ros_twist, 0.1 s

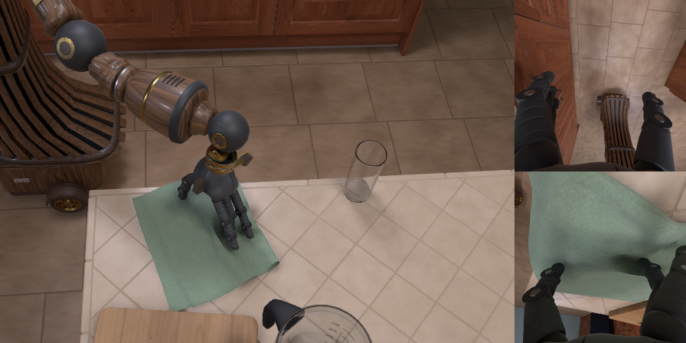R 474 -750 907, -20 -18 -96, 67 -74 0, 114, tips 0 -66 145, 23 103 129, 0 66 147, -23 102 129. L 698 238 974, 0 0 -100, 0 -100 0, 126, tips 0 76 145, 23 -74 147, 0 -74 147, -23 -74 147. Camera 449 -1380 2036, 11 54 -84, 99 -10 6

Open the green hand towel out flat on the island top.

right_twist: {linear: {x: -0.152, y: -0.014, z: 0.000}, angular: {x: -0.04, y: 0.12, z: -0.64}}
right_gripper: {position: 0.112}
right_thumb: {thumb_x: 0.000, thumb_y: 0.000, thumb_z: 0.000}
right_index: {index_x: 0.000, index_y: 0.000, index_z: 0.000}
right_middle: {middle_x: 0.000, middle_y: 0.000, middle_z: 0.000}
right_ring: {ring_x: 0.000, ring_y: 0.000, ring_z: 0.000}
left_twist: {linear: {x: -0.013, y: 0.009, z: 0.001}, angular: {x: 0.00, y: 0.00, z: 0.03}}
left_gripper: {position: 0.126}
left_thumb: {thumb_x: 0.000, thumb_y: 0.000, thumb_z: 0.000}
left_index: {index_x: 0.000, index_y: 0.000, index_z: 0.000}
left_middle: {middle_x: 0.000, middle_y: 0.000, middle_z: 0.000}
left_ring: {ring_x: 0.000, ring_y: 0.000, ring_z: 0.000}
